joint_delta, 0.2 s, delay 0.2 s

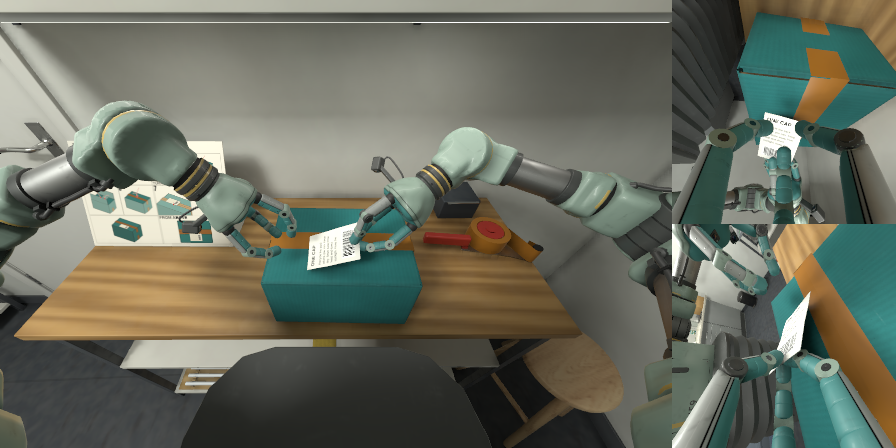R joints 84 45 -81 107 -65 74 -82, 403 -42 1030, -33 77 -55, 22 -50 -84, 0, tips 0 -9 146, 5 3 146, -6 3 145. L joints 83 51 -65 126 -102 88 86, 407 105 1034, 6 -57 -82, 81 51 -29, 30, tips 0 23 147, 20 -11 147, -20 -11 147. Torso joints 330. Base. Head 0 45. Camera 107 0 1368, 71 0 -71, 0 -100 0

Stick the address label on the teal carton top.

R457530492497496504443500t500510494i487492491m513493492 L496433484506450487573501t500500500i500500500m500500500 B500500500 E499500
